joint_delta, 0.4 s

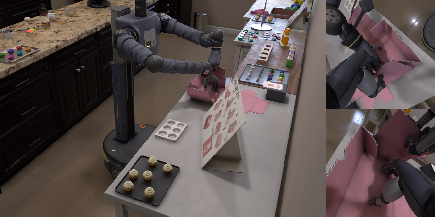R joints 84 25 -99 81 107 -45 -36, 555 7 16, 1 1 -100, 13 99 1, 84, tips 14 -3 125, 21 97 125, 4 96 125, -13 97 122, -28 97 106. L joints 68 22 -53 91 70 -100 -31, 542 79 123, 11 36 -93, -7 93 35, 0, tips 16 -36 106, 20 -51 105, 6 -46 61, -10 -43 56, -22 -42 51. Torso joints 672. Base. Camera 1232 -1685 964, -44 74 -52, 85 52 3

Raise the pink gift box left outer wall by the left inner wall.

R485498496489503498485501t502500500i500500500m502503502r500500499l500500500 L482523525512521520483501t500502500i500499500m500500501r500500500l500500500 T499 B500500500
